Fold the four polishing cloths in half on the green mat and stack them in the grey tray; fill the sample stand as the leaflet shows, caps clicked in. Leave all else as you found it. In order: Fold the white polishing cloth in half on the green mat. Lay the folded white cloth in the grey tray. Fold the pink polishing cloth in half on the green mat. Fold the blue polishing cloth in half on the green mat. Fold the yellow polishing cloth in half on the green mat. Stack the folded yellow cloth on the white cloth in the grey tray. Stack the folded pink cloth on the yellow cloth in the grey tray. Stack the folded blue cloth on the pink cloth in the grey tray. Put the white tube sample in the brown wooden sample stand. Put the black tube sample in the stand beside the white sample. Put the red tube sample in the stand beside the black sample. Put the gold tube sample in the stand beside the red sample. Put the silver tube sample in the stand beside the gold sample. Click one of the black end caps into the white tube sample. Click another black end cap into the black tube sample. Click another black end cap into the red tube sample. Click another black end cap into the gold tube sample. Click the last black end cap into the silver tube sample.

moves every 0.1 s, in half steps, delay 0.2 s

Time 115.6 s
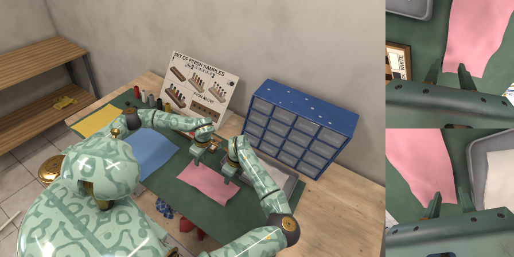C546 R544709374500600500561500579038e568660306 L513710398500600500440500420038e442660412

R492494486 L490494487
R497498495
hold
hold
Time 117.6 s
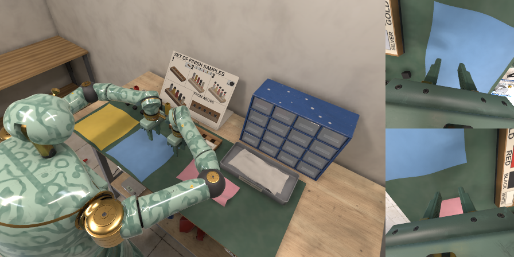C546 R488706409500600500561500579038e516660343 L457707433500600499440500420038e389659452

hold
hold
hold
hold
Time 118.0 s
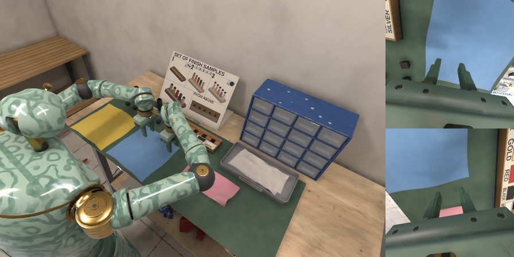C546 R484706412500600500561500579038e512660346 L453707436500600499440500420038e384659455

hold
R487498498 L488498500
R477500497 L477500500
R462500500 L462500502
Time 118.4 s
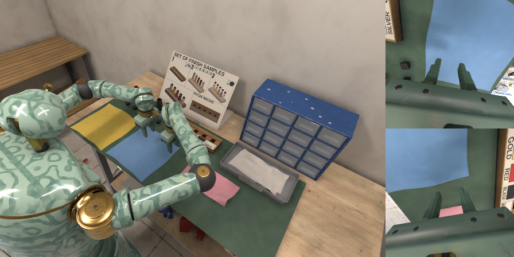C546 R484706412500600500561500579038e512660346 L453707436500600500440500420038e384659455

R451500500 L450500503
R438500498 L440500502
R433502494 L434502500
R438504491 L438504498
